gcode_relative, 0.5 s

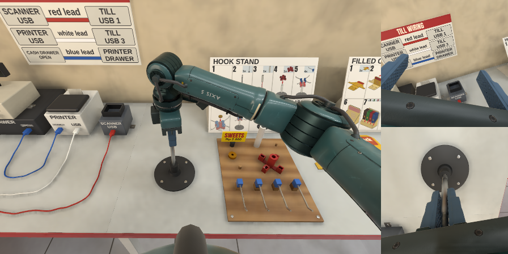R 480 52 163, 0 0 -100, -99 -17 0, 11. L 387 362 446, 98 -18 -7, -19 -88 -44, 110. Base. Head 0 42. Camera 113 0 542, 74 0 -67, 0 -100 0

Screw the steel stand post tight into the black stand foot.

T1 G91 G1 X-0.4 Y0.1 Z0.1 A0.0 B0.1 C-0.2 S21.7
